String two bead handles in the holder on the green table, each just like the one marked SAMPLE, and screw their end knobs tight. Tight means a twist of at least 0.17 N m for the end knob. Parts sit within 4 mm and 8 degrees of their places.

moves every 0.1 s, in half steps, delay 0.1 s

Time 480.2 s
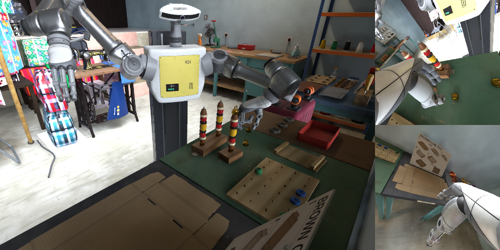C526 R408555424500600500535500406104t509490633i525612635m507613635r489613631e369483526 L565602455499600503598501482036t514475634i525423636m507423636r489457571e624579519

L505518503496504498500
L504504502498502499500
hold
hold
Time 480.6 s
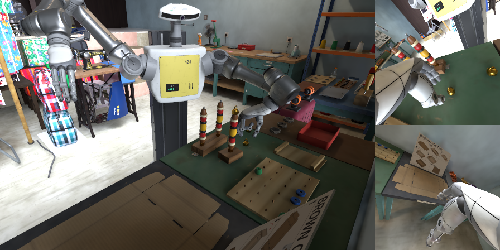C526 R408555424500600500535500406104t509490633i525612635m507613635r489613631e369483526 L566608455500600500597500477037t514476634i525422635m507423635r489457572e624582520

hold
L501506512
L501516521
L503530521
L504538515500498500500
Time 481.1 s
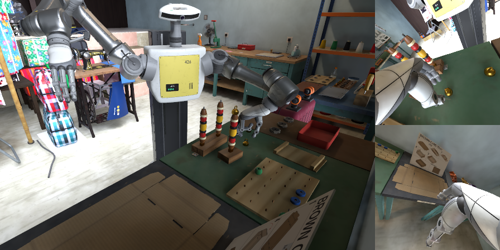C526 R407555424500600500535500406104t509490633i525612635m507613635r489613631e369483526 L566609456500600500597500477037t514476634i525422635m507423635r489457572e625583522

L502540510
L500536504
L499530502
L499522502
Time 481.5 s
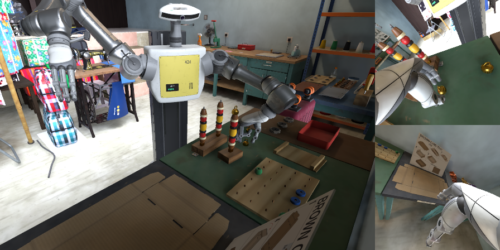C526 R408555424500600500535500406104t509490633i525612635m507613635r489613631e369483526 L567617458500600500598500478037t514476634i525422635m507423635r489457572e625587525

L501512503
L501504503
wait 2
Lt501495500i500504500m500503500
Lt501494500i500505500m500505500
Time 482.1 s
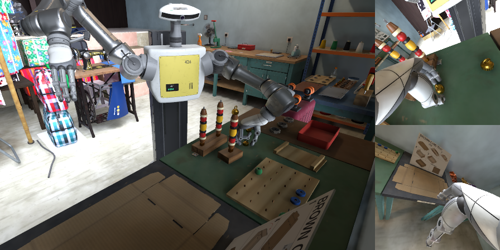C526 R408555424500600500535500406104t509490633i525612635m507613635r489613631e369483526 L567620458500600500598500478037t514476634i525422635m507423635r489457572e624589526

Li500505500
Lt501495500i500505500m500505500
Lt501495500i500505500m500505500
Lt501495500i500505500m500505500
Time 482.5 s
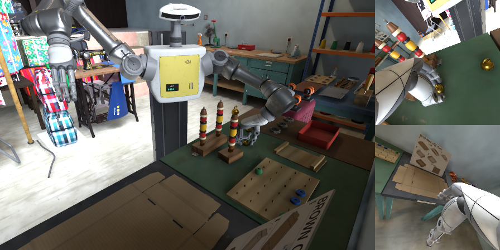C526 R408555424500600500535500406104t509490633i525612635m507613635r489613631e369483526 L567620458500600500598500478028t515471634i525427636m507427635r489457572e624589526

Lt501495500i500505500m500505500
Lt501497500i500506500m500505500
Lt500497499i500501500m500501500
Lt501492498i500502499m500502499r500500498
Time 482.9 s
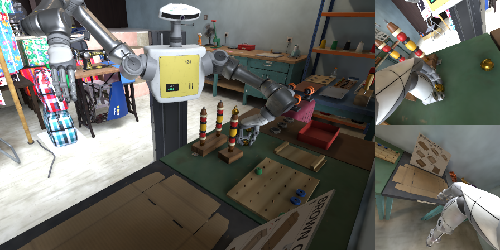C526 R408555424500600500535500406104t509490633i525612635m507613635r489613631e369483526 L567620458500600500598500478019t515468635i526433636m507432636r489457572e624589526

Lt501486496i499504498m499504498r500500497
Lt501485496i499506498m499505498r500500497
L499492502t501486496i499507498m499506497r500500497
L499482502t501487496r500500497
L500466500498496499500t501487496r500500497
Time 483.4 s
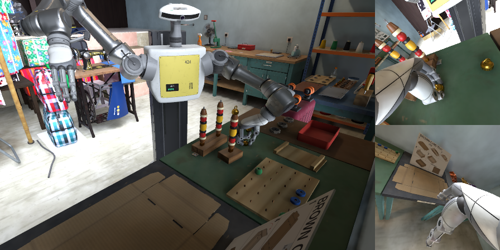C526 R408555424500600500535500406104t509490633i525612635m507613635r489613631e369483526 L567620458500600500598500478017t516466634i526433636m506433635r489456568e624589526

L502452496498488499500t501487497r500500497
L505436485500480500500t501487497r500499497
L508422469500472500500t501487497r500499497
L511414454500464500500t501487496r500499497
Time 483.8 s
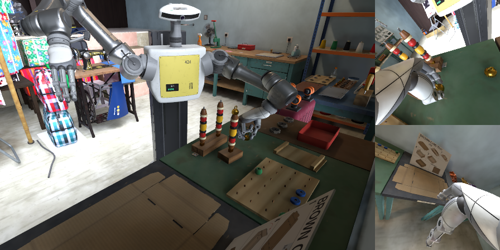C526 R408555424500600500535500406104t509490633i525612635m507613635r489613631e369483526 L567613457500600500599499484017t516466634i526433636m506433635r489456565e626585525

L511414441500462500500t501487496
L505418434499462502500t501487496r500499498
L501420429499462502500t501488496
L495420431498462499500t500488496r500498499
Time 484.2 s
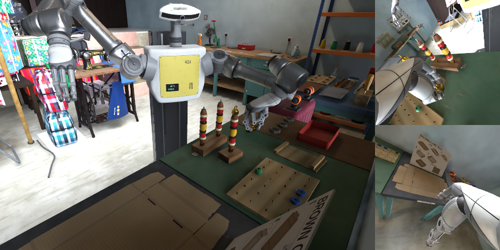C526 R408555424500600500535500406104t509490633i525612635m507613635r489613631e369483526 L569594445500600501599500512016t516466634i526433636m506433635r489455561e625575518

L488418432498462499500t500488496
L477418436498462499500t500488496m501506498
L469418439498462499500t500488497i498508498
L461418443498462499500t500488497
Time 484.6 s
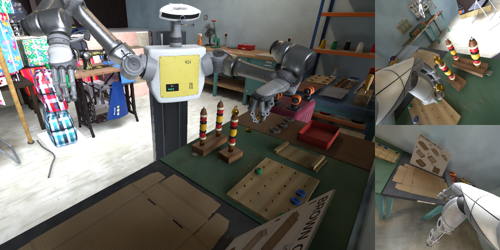C526 R408555424500600500535500406104t509490633i525612635m507613635r489613631e369483526 L567577430500600501592500538017t516466634i526433636m506433635r489453560e621565508

L452418448498460499500t500487497
L444420455496460498500t500487496
L436422463496462498500t500486496m499505498
L427426472497462501500t500486496
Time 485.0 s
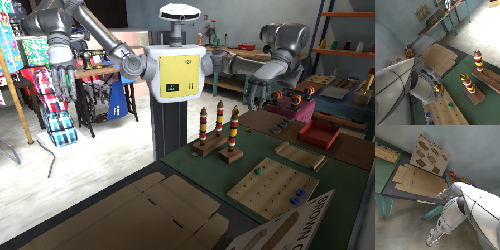C526 R407555424500600500535500406104t509490633i525612635m507613635r489613631e369483526 L557561419500600501578499562017t516466634i526434636m507433635r489453560e614554498

L422428478497462501500t500487496
L421436489498464499500t500487496
L423448503498468499500t500487496
L440464513498474499500t500487496
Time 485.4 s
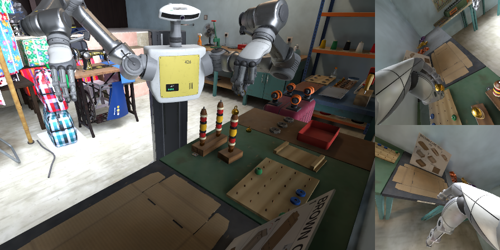C526 R407555424500600500535500406104t509490633i525612635m507613635r489613631e369483526 L542546413500600501559499581017t516466634i526433636m506433635r489453560e604543490

L462478519497482501500t500487496
L482490518497490501500t500487496
L495498511t500487496
Lt500487496
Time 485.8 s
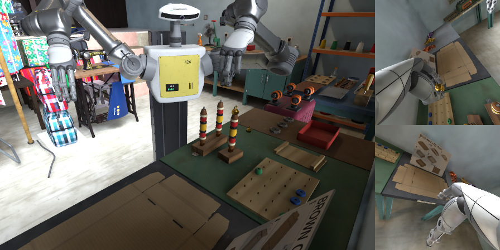C526 R407555424500600500535500406104t509490633i525612635m507613635r489613631e369483526 L532541416500600500547500588017t516466634i526433636m506433635r489453560e601538488

Lt500487496
L501498503t500487496
Lt500487497 B496500500
Lt500487497 B485498500
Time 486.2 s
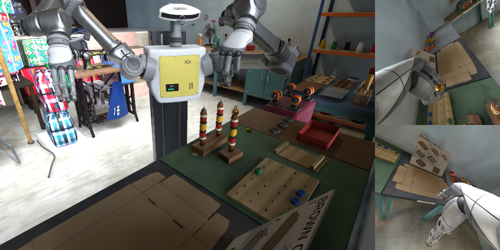C526 R407555424500600500535500406104t509490633i525612635m507613635r489613631e369483526 L532542416500600500547500588017t516466634i526433636m506433635r489453560e601538488

Lt499487497 B470496500
Lt499487496 B456495501
Lt499487496 B446494501
Lt499487496 B442494501
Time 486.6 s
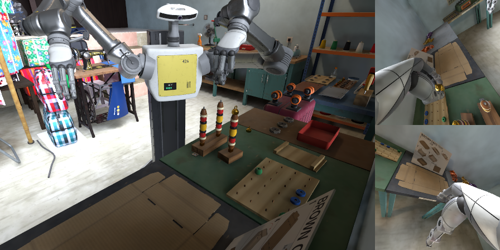C526 R404555430500600501535501406104t509490633i525612635m507613635r489613631e364483537 L529542423500600500547500588017t516466635i526433636m506433635r489453560e596538498

Lt499487496 B443494500
Lt499487496 B450495500
Lt499487496i498508497m501505498 B462495500
Lt499487496 B477497500
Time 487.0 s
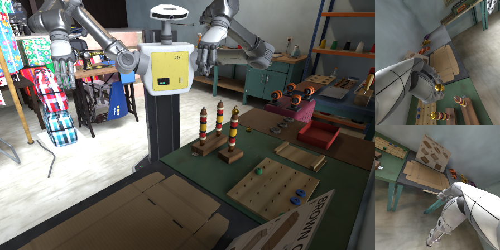C526 R392555455500600500535500406104t509490633i525612635m507613635r489613631e354483556 L517541447500600500547500588017t516466634i526433636m506433635r489453560e586538518

Lt499487496
Lt499487496
Lt499487496
Lt499487497i499507498
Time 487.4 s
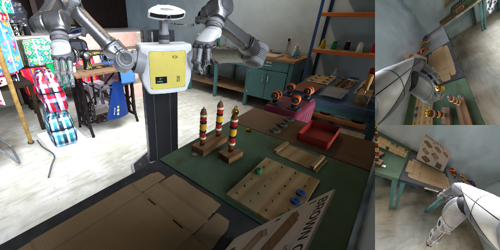C526 R390555459500600500535500406104t509490633i525612635m507613635r489613631e351483561 L514542452500600500547500588017t516467634i525434635m507433635r489453560e583538523

Lt499487497
Lt499487497
Lt499487496
Lt499487496
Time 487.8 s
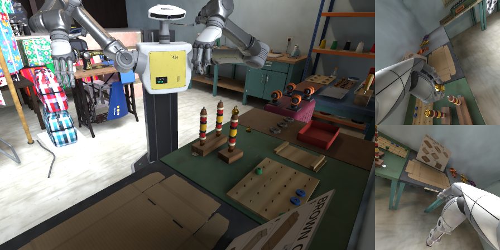C526 R389555459500600500535500406104t509490633i525612635m507613635r489613631e351483561 L514541452500600500547500588017t516467635i526434636m507433635r489453560e583538523

Lt499487496
Lt499487496
Lt499487496
L504498511500494500500t499487496
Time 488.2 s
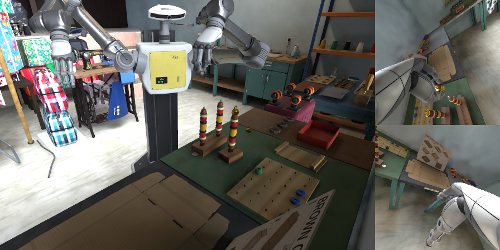C526 R390555459500600500535500406104t509490633i525612635m507613635r489613631e351483561 L514542452500600500547500588017t516466635i526434636m507433635r489453560e583538523

L508502520500486500500t499487496
L513506533500478500500t499487496
L515508543500470500500t499487496
L517512548500464500500t499487496
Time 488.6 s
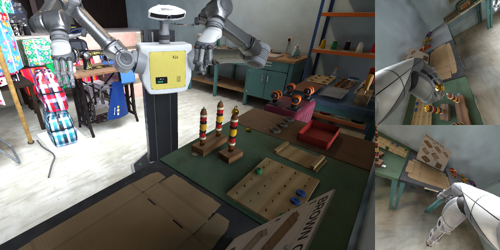C526 R390555459500600500535500406104t509490633i525612635m507613635r489613631e351483561 L516542455500600500538500592017t516466634i526434636m507433635r489453560e585538525

L519514547500462500500t499487496
L523520544500462500500t499487496
L524528538500462500500t499487496
L524536520501462498500t499487497e511504510
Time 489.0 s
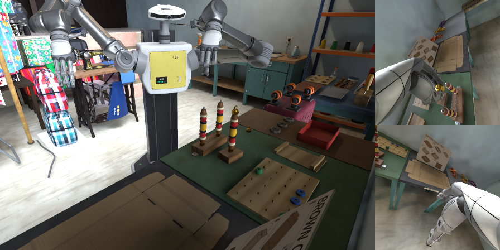C526 R390555459500600500535500406104t509490633i525612635m507613635r489613631e351483561 L519545463500600499516501599017t516466634i526434636m507433635r489453560e590539529

L521540501503460499500t499487497e508484511
L515540483502460501500t499487497e497480501
L512536470500462500500t499487496e486480491
L507532463501462498500t499487496e477478482
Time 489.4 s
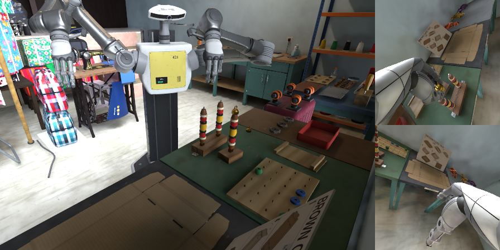C526 R390555459500600500535500406104t509490633i525612635m507613635r489613631e351483561 L523553466500600500488500599017t516467635i526434636m507433635r489453560e592537531

L504528460500462500500t499487496e470472479
L500526458498462499500t499487496e465468476
L498526457498462499500t499487496e460480472
L496524462498464499500t499487496e457484470
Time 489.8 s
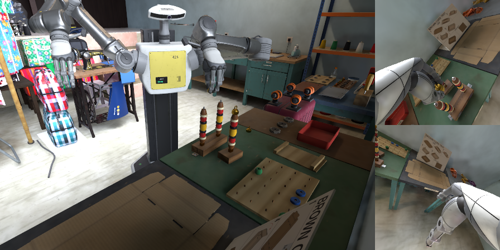C526 R390555459500600500535500406104t509490633i525612635m507613635r489613631e351483561 L524561456500600501458499591017t516466634i526434636m507433635r489453560e587532528

L492522470498468499500t499487496e458482473
L492516480498476499500t499487496e467476482
L494510490498486499500t499487496e477480489
L497504496500494500500t499487496e486490493
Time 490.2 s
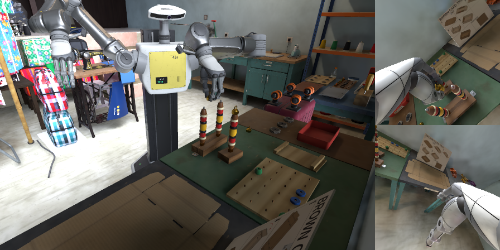C526 R390555459500600500535500406104t509490633i525612635m507613635r489613631e351482561 L523566449500600500439500579017t516466634i526434636m507433635r489453560e579528523

Lt499487496e495496497
Lt499487497
L501496503497500501500t499487497
Lt499487496
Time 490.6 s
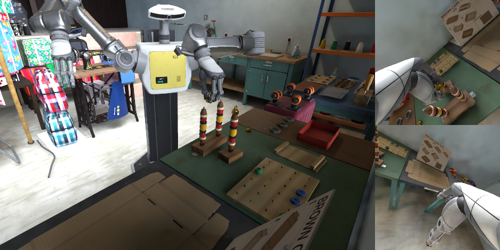C526 R390555459500600500535500406104t509490633i525612635m507613635r489613631e351482561 L522567448500600501436500577017t516466634i526434636m507433635r489453560e577526522

L500498504t499487496
Lt499487496
Lt499487496
Lt499487496
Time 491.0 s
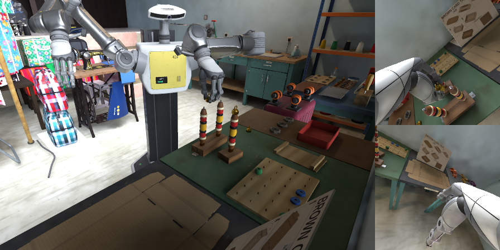C526 R390555459500600500535500406104t509490633i525612635m507613635r489613631e351482561 L522567448500600500436500577017t516466634i526434636m507433635r489453560e578526522

L495498497t499487496
L488498492t499487496
L479502488t499487496
L477508487t499487497
L485512490t499487497
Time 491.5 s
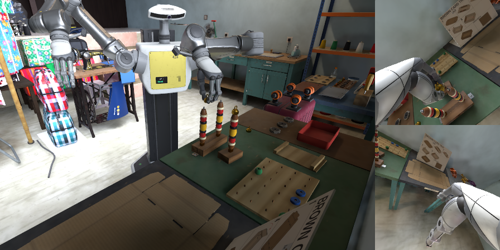C526 R390555459500600500535500406104t509490633i525612635m507613635r489613631e351482561 L521567447500600500436500577017t516466634i526434636m507433635r489453560e575526521

L495512497500500500500t499487497
L502508501t499487496
Lt499487496
Lt499487496
